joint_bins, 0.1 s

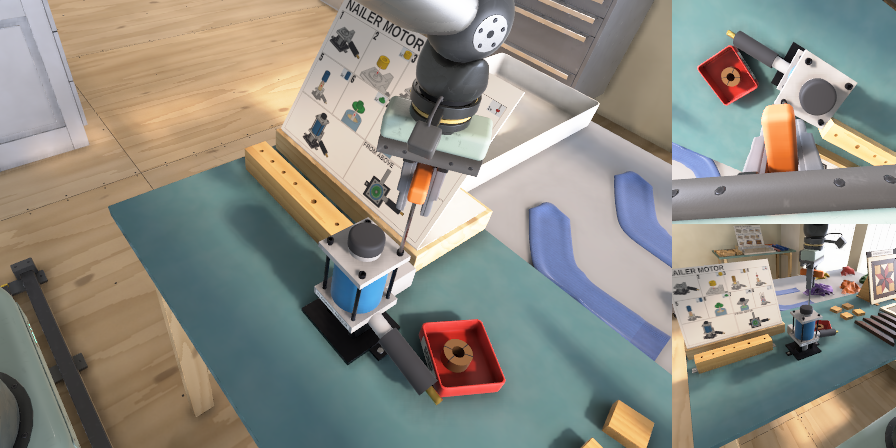R joints -7 28 -22 92 11 63 127, 570 -89 1091, 0 0 -100, -57 82 0, 19. Torso joints 574. Camera 200 -342 1474, 49 51 -71, 78 -62 9

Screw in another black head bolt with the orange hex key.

122 129 119 128 133 129 165 0 128
